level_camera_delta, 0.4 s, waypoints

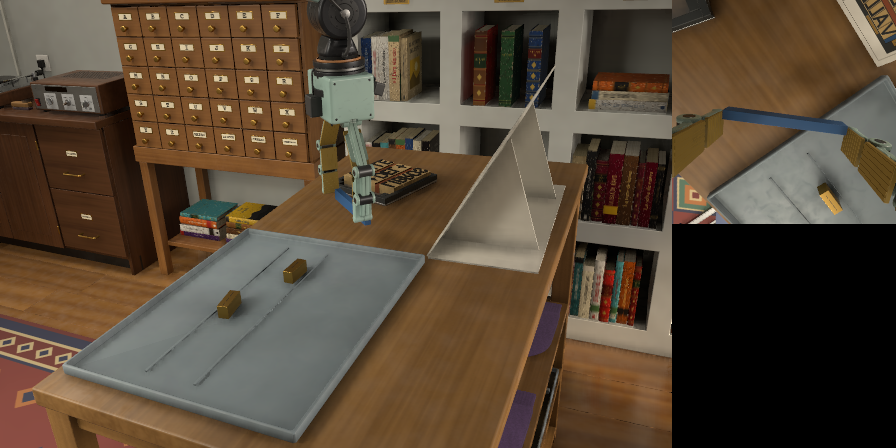R -9 451 1115, -1 100 -1, 35 -1 -94, 150. Camera 533, -2 41 91, 100 6 0

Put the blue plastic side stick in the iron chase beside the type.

R519506619501474499496
